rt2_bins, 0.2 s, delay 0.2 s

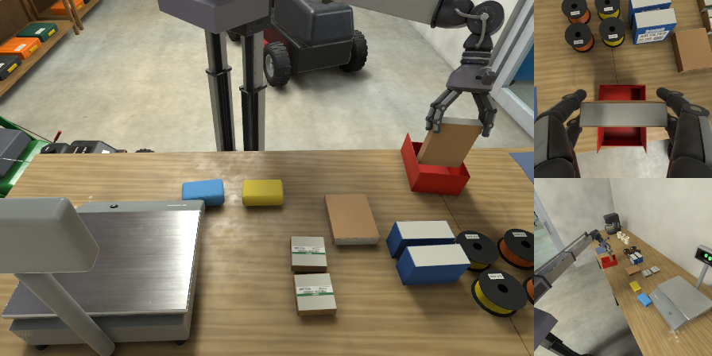R 77 1053 190, 35 26 -90, 61 -79 1, 99, tips 18 -59 148, 18 56 148, -18 61 148, -18 -61 148. Camera 896 1151 670, -53 -47 -71, -68 73 1

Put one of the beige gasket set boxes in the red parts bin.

0 128 128 112 129 127 128 57 128 128 128 128 128 128 128 128 128 128 128 128
